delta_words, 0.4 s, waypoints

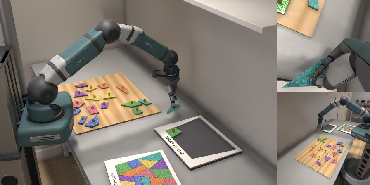R 131 909 1602, 13 84 -53, 4 53 85, 5, tips 21 21 125, 19 42 116, 5 40 64. Base. Camera 985, -2 46 89, 100 4 0

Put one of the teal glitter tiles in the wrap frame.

R right 89 down 13 near 59 tipaway 10 cw 40 tipright 5 close 5t500505499i501497498m500500500 B500500500
